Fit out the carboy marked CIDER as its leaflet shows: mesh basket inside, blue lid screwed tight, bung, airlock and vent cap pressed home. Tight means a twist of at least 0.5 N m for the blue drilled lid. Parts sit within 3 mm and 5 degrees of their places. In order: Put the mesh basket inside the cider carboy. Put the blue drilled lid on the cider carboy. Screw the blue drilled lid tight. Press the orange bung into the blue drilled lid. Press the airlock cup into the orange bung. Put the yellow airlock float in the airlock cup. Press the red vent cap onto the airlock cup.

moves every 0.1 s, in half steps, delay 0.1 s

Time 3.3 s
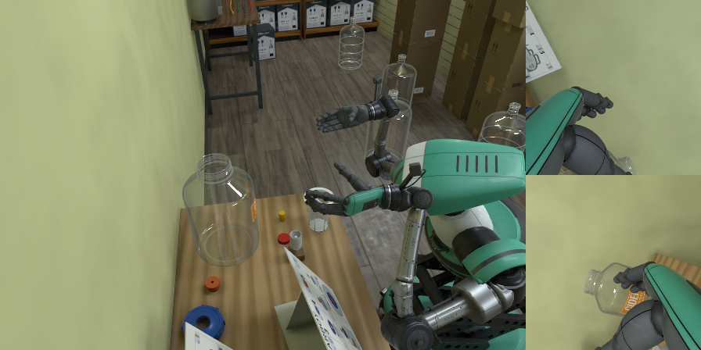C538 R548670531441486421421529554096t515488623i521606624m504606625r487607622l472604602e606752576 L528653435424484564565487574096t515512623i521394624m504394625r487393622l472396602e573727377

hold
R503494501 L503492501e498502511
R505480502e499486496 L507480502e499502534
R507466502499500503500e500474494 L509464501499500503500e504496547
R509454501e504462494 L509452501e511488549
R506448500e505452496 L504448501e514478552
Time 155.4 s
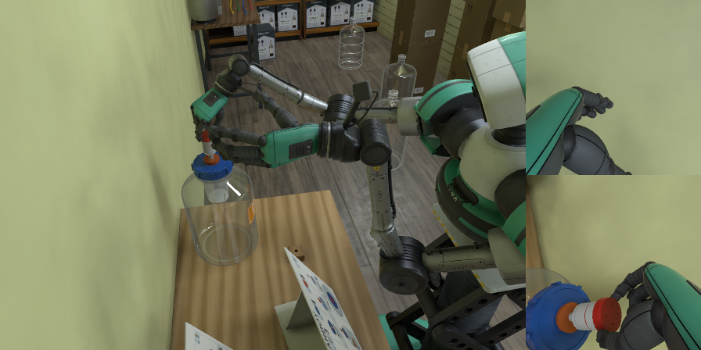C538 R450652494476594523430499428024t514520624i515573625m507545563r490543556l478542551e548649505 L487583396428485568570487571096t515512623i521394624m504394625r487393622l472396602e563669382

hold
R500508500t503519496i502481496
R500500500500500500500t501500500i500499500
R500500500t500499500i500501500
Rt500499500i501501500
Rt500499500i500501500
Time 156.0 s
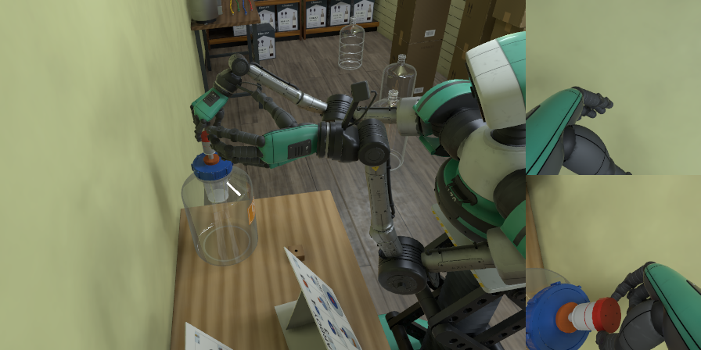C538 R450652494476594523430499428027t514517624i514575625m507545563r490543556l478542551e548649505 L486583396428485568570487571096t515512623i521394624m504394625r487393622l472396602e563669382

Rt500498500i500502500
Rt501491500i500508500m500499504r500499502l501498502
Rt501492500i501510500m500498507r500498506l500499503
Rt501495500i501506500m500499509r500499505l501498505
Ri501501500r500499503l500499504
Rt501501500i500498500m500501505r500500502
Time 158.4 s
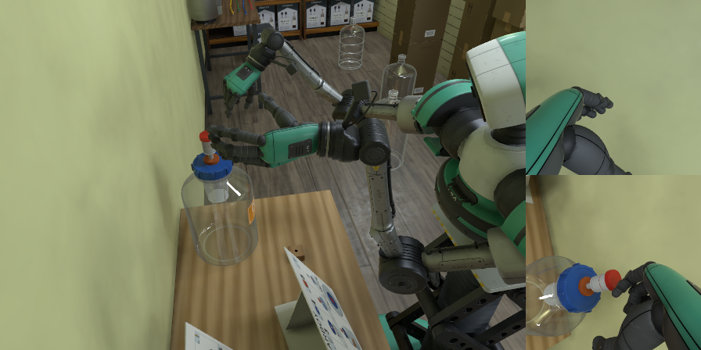C538 R474641507475594522430499428038t515511624i515583626m507544574r490540566l479539559e560653520 L487583396428485568570487571096t515512623i521394624m504394625r487393622l472396602e563669382

hold
hold
hold
hold
hold
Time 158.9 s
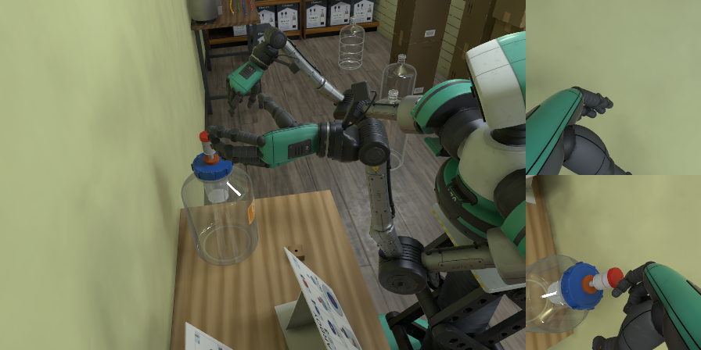C538 R476641508476595522430499428038t515511624i515583626m507544574r490540566l479539559e560653521 L486583396428485568570487571096t515512623i521394624m504394625r487393622l472396602e563669382

hold
hold
hold
hold
hold
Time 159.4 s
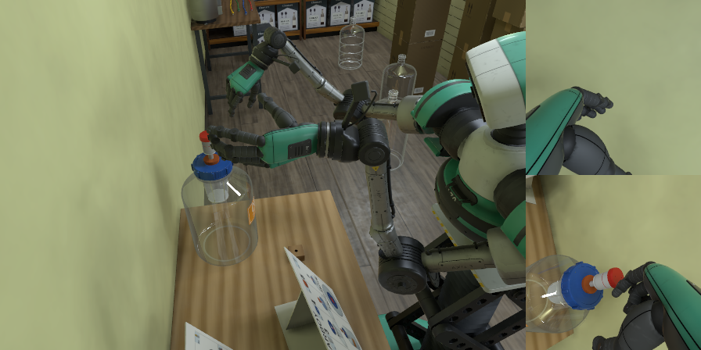C538 R476641508476595522430499428038t515511624i515583626m507544574r490540566l479539559e560653521 L486583396428485568570487571096t515512623i521394624m504394625r487393622l472396602e563669382

done
